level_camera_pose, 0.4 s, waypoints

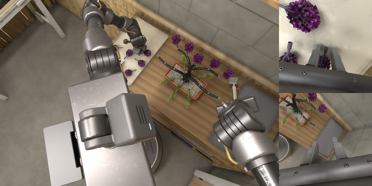R 309 690 166, 38 84 40, 86 -48 18, 36. L -34 1214 658, 9 98 19, 44 -21 87, 27. Base. Camera 1983, -4 96 28, 100 4 0
R577672292538584540586452518036 L491804414509598519544479587027 B500500500

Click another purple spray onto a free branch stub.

L491804414510598519544479587000
